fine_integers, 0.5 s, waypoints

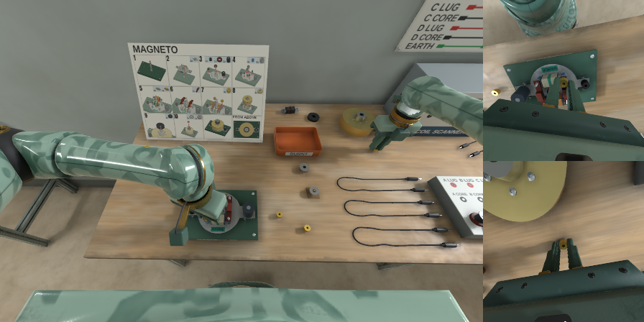R 562 -463 21, 0 0 -100, -2 -100 0, 15. L 304 89 70, 0 0 -100, 40 92 0, 15. Base. Head 0 55. Camera 140 0 537, 57 0 -82, 0 -100 0
56197,-46278,2087,31396,-381,-39,1493,30402,8860,6999,6395,30715,-42,1476,0,0,0,4,9616

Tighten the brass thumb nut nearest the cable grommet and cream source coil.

56186,-46272,2087,31388,-395,-24,0,30358,8875,7017,21549,22732,88,0,28,-23,1,109,9519
